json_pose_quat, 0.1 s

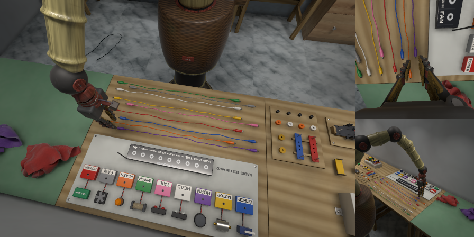R 600 -258 67, 0 0 -100, 100 -1 0, 24. Base. Camera 817 70 680, -41 -9 -91, -18 98 -1
{"arm": {"position": [0.600, -0.258, 0.067], "rotation": [0.002, -0.710, -0.704, 0.001], "gripper": 0.024}, "base": [0.000, 0.000, 0.000]}

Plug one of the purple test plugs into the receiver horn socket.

{"arm": {"position": [0.602, -0.244, 0.054], "rotation": [0.003, -0.707, -0.707, 0.001], "gripper": 0.020}}
